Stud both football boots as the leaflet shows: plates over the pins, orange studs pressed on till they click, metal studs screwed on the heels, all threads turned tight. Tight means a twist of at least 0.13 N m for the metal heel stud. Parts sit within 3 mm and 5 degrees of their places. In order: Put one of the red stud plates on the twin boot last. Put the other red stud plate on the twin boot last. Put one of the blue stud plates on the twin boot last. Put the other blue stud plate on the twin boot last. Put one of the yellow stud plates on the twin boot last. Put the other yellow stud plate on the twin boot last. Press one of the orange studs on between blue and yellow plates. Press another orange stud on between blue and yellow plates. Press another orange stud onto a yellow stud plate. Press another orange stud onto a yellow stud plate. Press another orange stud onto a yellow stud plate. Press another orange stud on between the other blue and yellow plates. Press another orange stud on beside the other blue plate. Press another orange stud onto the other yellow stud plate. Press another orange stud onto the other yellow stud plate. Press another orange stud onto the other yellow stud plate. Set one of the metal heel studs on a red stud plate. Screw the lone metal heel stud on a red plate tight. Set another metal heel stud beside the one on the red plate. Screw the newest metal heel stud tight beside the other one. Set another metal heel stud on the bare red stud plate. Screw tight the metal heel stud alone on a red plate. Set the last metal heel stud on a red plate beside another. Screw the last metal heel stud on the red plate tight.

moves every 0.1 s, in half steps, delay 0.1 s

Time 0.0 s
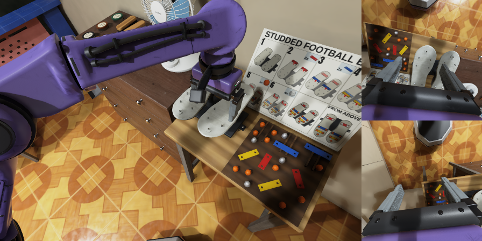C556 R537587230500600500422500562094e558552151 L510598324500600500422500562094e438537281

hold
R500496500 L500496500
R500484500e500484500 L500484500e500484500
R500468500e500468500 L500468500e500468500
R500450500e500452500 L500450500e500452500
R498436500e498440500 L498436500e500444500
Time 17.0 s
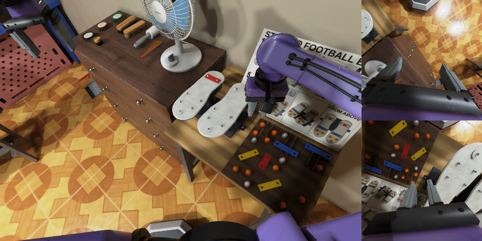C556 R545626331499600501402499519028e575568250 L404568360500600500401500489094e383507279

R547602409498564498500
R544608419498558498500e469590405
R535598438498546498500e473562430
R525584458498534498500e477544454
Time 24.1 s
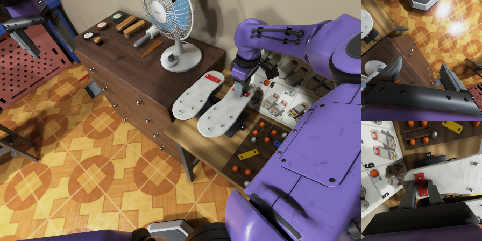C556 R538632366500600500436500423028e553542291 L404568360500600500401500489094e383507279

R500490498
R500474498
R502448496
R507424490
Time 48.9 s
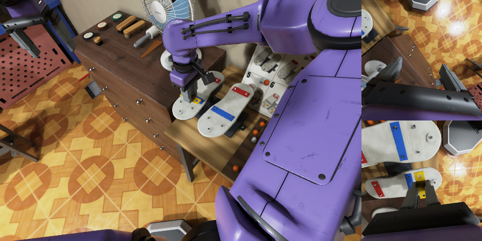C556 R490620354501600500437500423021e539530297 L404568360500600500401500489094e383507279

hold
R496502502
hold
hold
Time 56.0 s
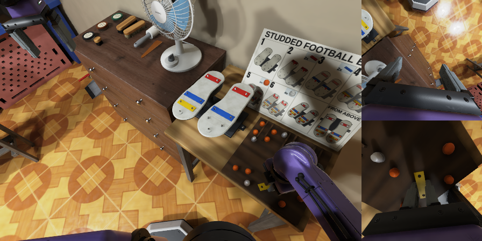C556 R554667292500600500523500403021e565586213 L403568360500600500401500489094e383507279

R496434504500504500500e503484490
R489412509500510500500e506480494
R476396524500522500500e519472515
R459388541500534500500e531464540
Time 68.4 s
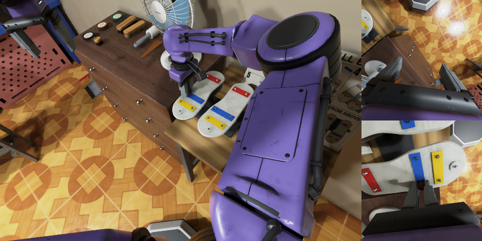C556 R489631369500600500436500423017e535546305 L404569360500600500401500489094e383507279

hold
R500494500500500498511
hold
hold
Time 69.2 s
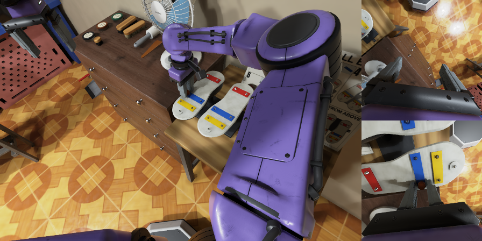C556 R489629369500600500436500423028e535545305 L404568360500600500401500489094e383507279

R513436483e528472478
R529434460500498500503e551470464
R551444434e577472444
R569460409500496500500e596480425
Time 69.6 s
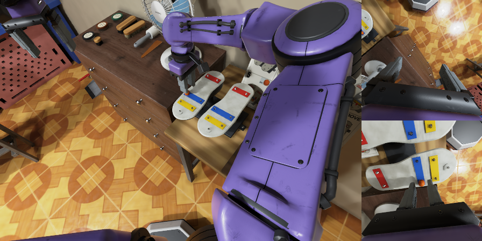C556 R492619364500600500436500423031e542540300 L403568360500600500401500489094e383507279

R580474396e605492412
R585486388498496500500e606508402
R585496386498496500500e600522395
R585506386498494500500e595540389
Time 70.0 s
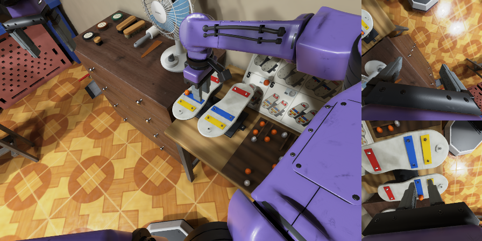C556 R505616347500600501438501422031e558540285 L404568360500600500401500489094e383507279

R585516388498494500500e587558382
R583524388498494500500
R583534390498494498500
R579546392498494498500
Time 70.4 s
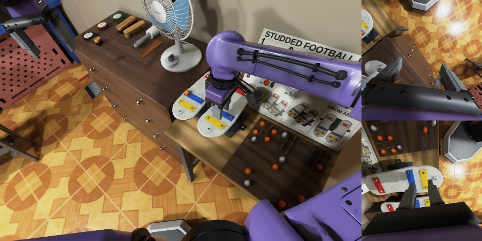C556 R517618332499600501440501420031e569547271 L404568360500600500401500489094e383507279

R576558396498494498500
R572572403498494500500
R567584411498494500500
R560598420498494498500
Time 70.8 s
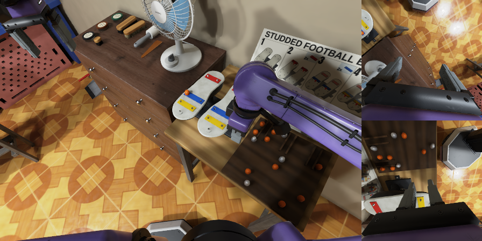C556 R530629315499600501443500418031e576569244 L404568360500600500401500489094e383507279

R551612432
R538608447498496498500
R525592464
R516580477
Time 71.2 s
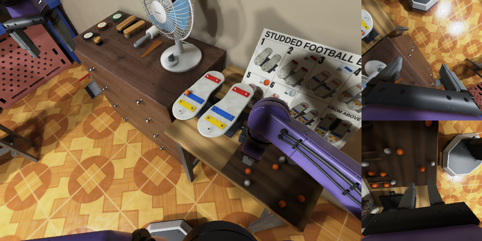C556 R537644306500600500445500417031e574576233 L404568360500600500401500489094e383507279

R509584487500498500500
R507576492
R504552496
R502524498
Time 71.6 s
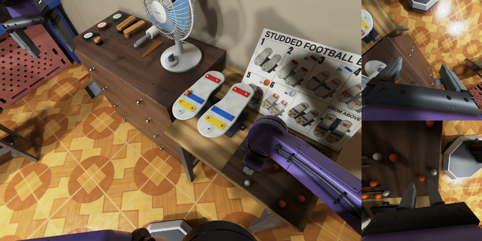C556 R539657304500600500445500416031e574577232 L404568360500600500401500489094e383507279

hold
hold
hold
R500512500e498506506
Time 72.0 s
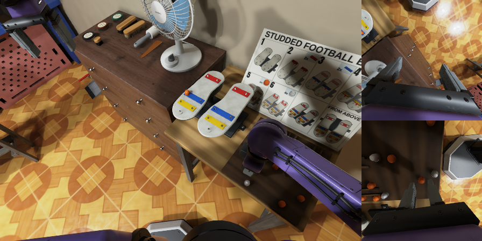C556 R539658304500600500446500416031e574577232 L404568360500600500401500489094e383507279

R500526500e499504510
R500538500e501502516
R500540500e500502520
R500538500
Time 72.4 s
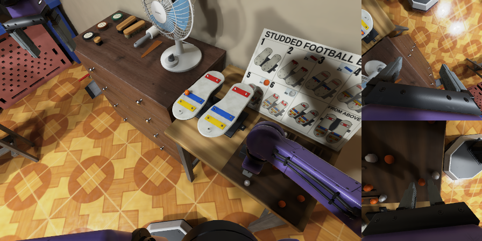C556 R539663304500600500445500416031e574577234 L404568360500600500401500489094e383507279

R500530500
R500520500
hold
hold
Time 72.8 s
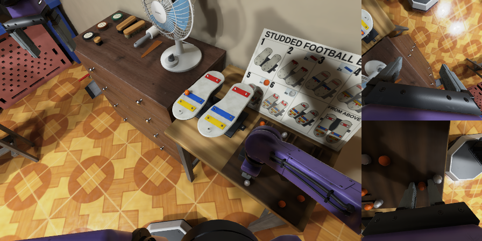C556 R539667304500600500445500416031e574577236 L404568360500600500401500489094e383507279

R500500500500500500469
hold
hold
hold
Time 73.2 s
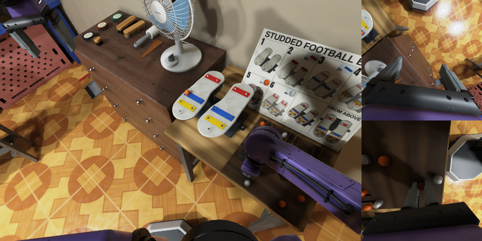C556 R539667304500600500445500416017e574577236 L404568360500600500401500489094e383507279

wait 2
R498482500
R498462500
R496434504
R493412508e498500478
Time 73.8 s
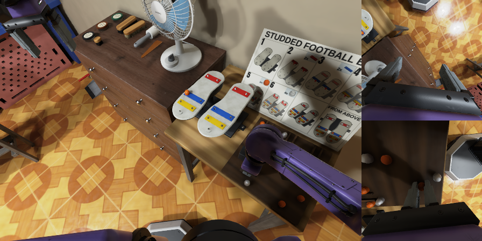C556 R538662304500600500445500416017e574577234 L404568360500600500401500489094e383507279

R487390515e501492490
R482376527e503488510
R473372540
R464374553
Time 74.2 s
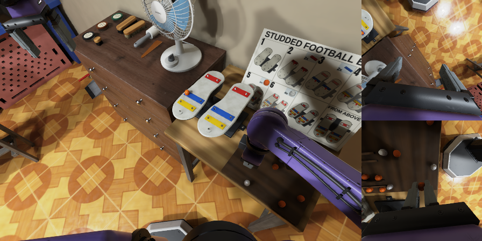C556 R536644307500600500445500416017e574575234 L404568360500600500401500489094e383507279

R453384569
R442396582
R433414593
R428430603
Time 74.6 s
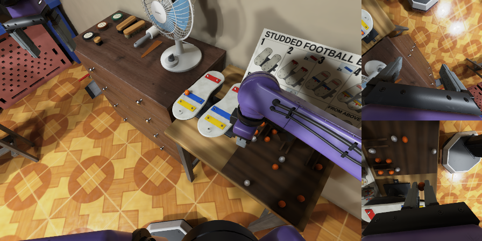C556 R528627319500600500445500416017e576563251 L404568360500600500401500489094e383507279

R423448608
R421462614
R417478618
R417488618e412440626
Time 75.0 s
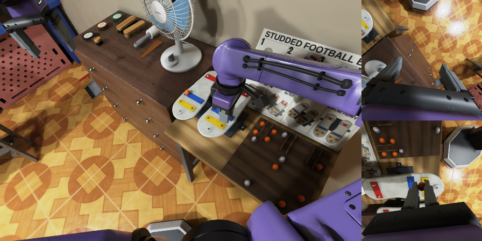C556 R516620337501600499445499416017e567544274 L404568360500600500401500489094e383507279

R428498599e422466600
R442504580
R450510572
R452514571
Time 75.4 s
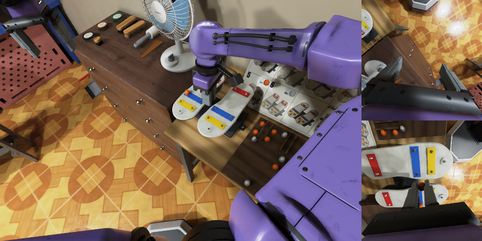C556 R506620351500600499445499416017e555540289 L403568360500600500401500489094e383507279

R464512555
R477508534
hold
hold
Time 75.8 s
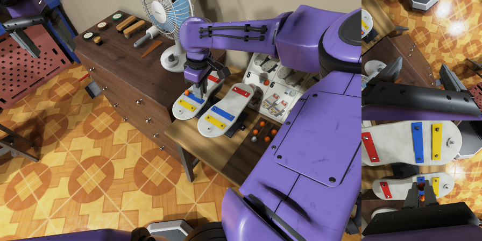C556 R501622358500600500445500416017e549539295 L403569360500600500401500489094e383507279

hold
hold
hold
R500516500
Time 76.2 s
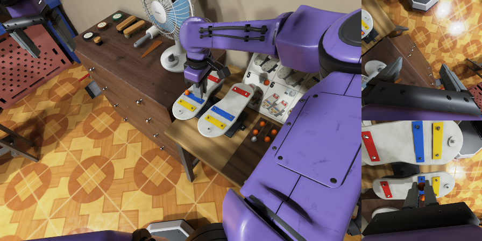C556 R501622358500600500445500416017e549539295 L404568360500600500401500489094e383507279

R500530500
R500540498
R500538500
R500532500
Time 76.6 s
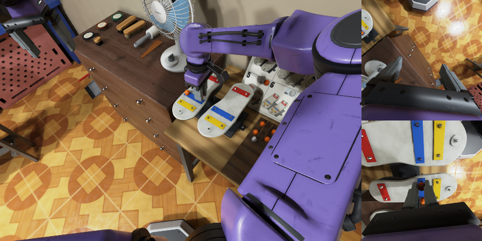C556 R501626358500600500445500416017e548541295 L404568360500600500401500489094e383507279

R500526500
R500520500
R500516500
R500514500
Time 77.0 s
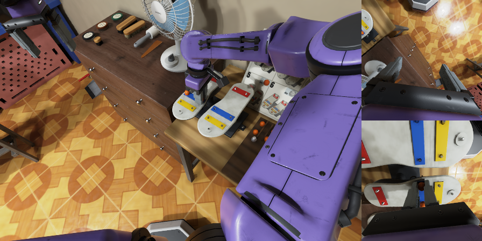C556 R501630358500600500445500416017e548542296 L403568360500600500401500489094e383507279

R500514498
hold
R500512498
R500504500e502508500
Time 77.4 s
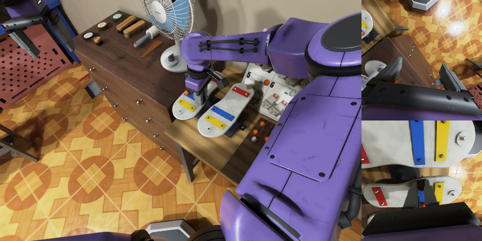C556 R501631358500600500445500416017e547543297 L403568359500600500401500489094e383507279

R500496500
hold
hold
hold
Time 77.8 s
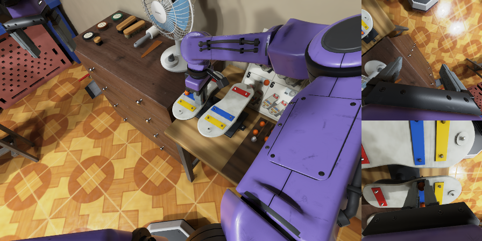C556 R501631358500600500445500416017e548543296 L404568360500600500401500489094e383507279

R500494500
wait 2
R500494500500500500511
hold
R500496498
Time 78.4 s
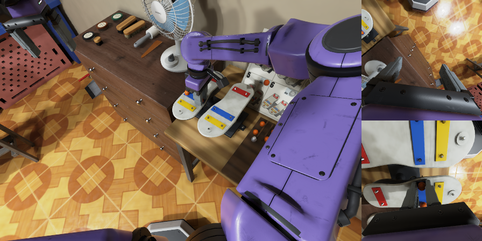C556 R501630358500600500445500416028e548543296 L404568360500600500401500489094e383507279

hold
R500492498
R500476500
R504452496
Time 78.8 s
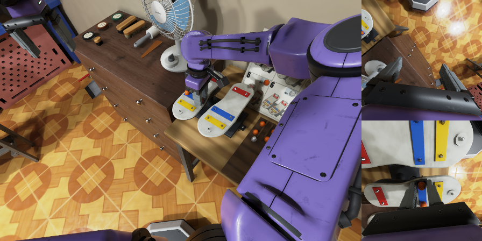C556 R501630358500600500445500416028e548543296 L404568360500600500401500489094e383507279

R515434487
R537434469500502500503
R566452445500504498500e567498433
R592478425500508500500e587514408
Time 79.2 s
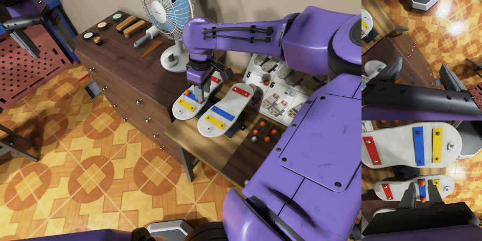C556 R506619355500600500445500417031e553539290 L403568360500600500401500489094e383507279

R607500412498508500500e592538397
R609516408498510500500
R607528408498510500500
R605536410498510500500
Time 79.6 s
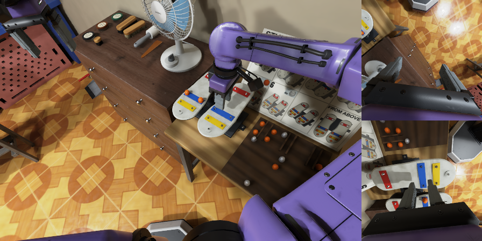C556 R523620341500600501441500419031e568546273 L404568360500600500401500489094e383507279

R603542410498512500500
R603550412498512498500
R603556412498512498500
R601564415498512498500
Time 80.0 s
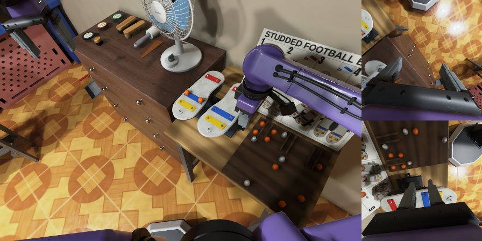C556 R539627327499600501436500423031e576563252 L404568360500600500401500489094e383507279

R597572417498512498500
R592582421498510498500
R588592425498510498500
R575590436498508498500
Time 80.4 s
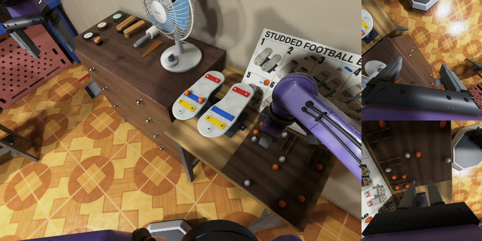C556 R552637316499600500432500427031e575574238 L404568360500600500401500489094e383507279

R556578452
R539572467500504498500
R526580478
R517574485e491520491
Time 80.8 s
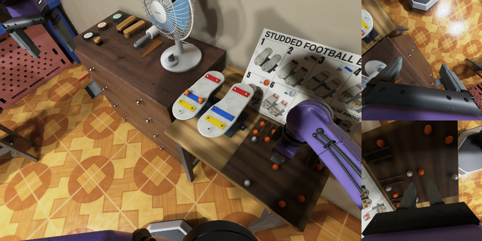C556 R561651308500600500429500429031e571582227 L404568360500600500401500489094e383507279

R511552491500502500500
hold
hold
hold
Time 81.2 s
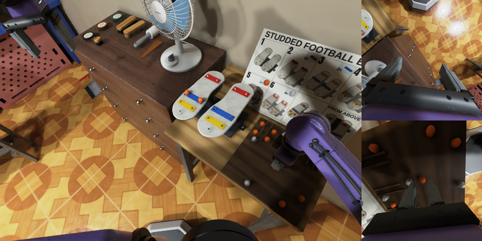C556 R563658307500600500429500430031e571583226 L404568360500600500401500489094e383507279

hold
R498512500500500500495
R498526500
R498538498
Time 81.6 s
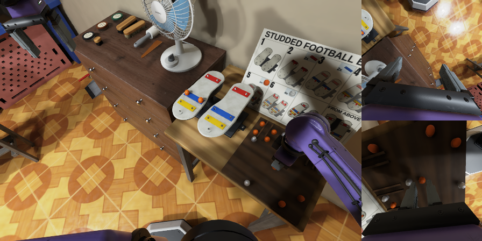C556 R562659307500600500429500430026e570583226 L403568360500600500401500489094e383507279

R500540498
R500536498
R500530500e498510506
hold
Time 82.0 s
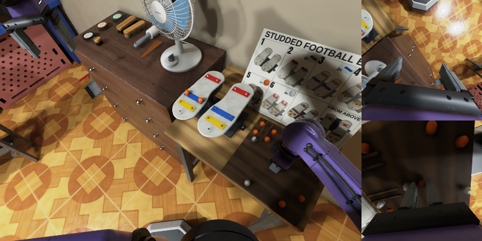C556 R562666307500600500429500430026e571584228 L404568360500600500401500489094e383507279

R500510500
hold
R498500500500500500474
hold
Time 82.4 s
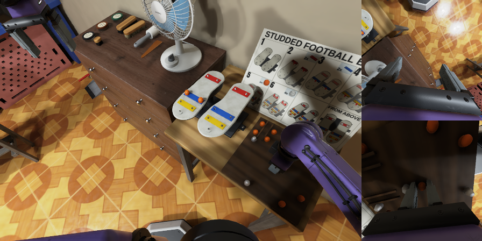C556 R562667307500600500429500430025e570585228 L404568360500600500401500489094e383507279

hold
R500500500
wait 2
R500482500
R498462502
R492434505e503486490
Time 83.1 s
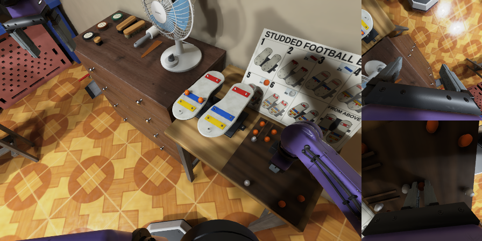C556 R562666307500600500429500430017e571584228 L404568360500600500401500489094e383507279

R485412509e505484492
R473392518e510476505
R458382525e515468519
R441382538e521458544
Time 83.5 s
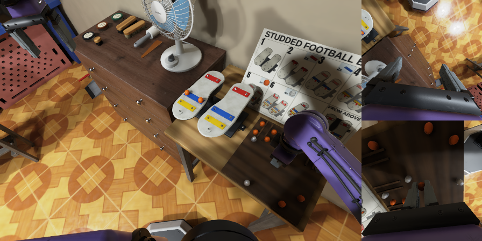C556 R560654308500600500429500430017e571582227 L404568360500600500401500489094e383507279

R426388546
R411402557
R401414563
R392428568500500500500
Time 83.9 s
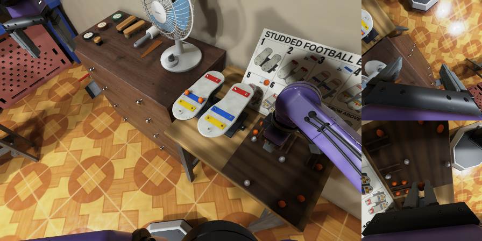C556 R548635316500600500429500430017e575572239 L404568360500600500401500489094e383507279

R388438572
R382450573
R380458575
R380468577
